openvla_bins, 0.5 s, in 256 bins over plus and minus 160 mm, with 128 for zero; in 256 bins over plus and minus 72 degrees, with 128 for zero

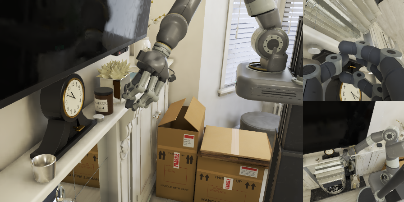R -55 6 924, -46 88 -11, 55 18 -82, 12, tips 0 -21 176, 30 -15 159, 0 15 178, -30 -15 159. Camera 1504, 2 -94 -35

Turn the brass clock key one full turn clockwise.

110 146 101 134 116 157 20 128 128 128 128 125 123 128 128 128 128 125 123
